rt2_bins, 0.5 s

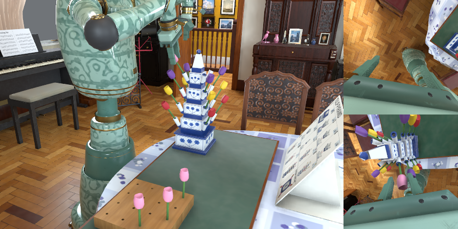R 358 -190 392, 13 34 -93, -20 -91 -36, 38. L 346 340 422, 0 0 -100, 1 -100 0, 110. Base. Camera 506 -1281 568, -14 93 -34, 99 15 1

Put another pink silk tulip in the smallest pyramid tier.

0 107 110 168 131 130 115 166 128 128 128 128 128 128 0 128 128 128
